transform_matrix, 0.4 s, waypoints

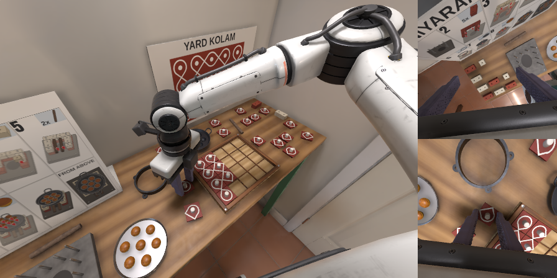R 395 -18 24, 0 0 -100, 73 -69 0, 40. L 276 430 238, 0 0 -100, 0 -100 0, 128. Base. Head -16 45. Camera 148 -22 449, 68 -19 -71, -27 -96 0
right matrix: 0.688 0.725 -0.001 0.395 0.725 -0.688 0.002 -0.018 0.001 -0.002 -1.000 0.024; gripper: 0.040
left matrix: 1.000 0.001 0.001 0.276 0.001 -1.000 0.000 0.430 0.001 0.000 -1.000 0.238; gripper: 0.128
base: 0.000 0.000 0.000
head: -0.278 0.786

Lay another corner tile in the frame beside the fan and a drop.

right matrix: 0.688 0.725 0.000 0.395 0.725 -0.688 0.003 -0.018 0.002 -0.002 -1.000 0.024; gripper: 0.000
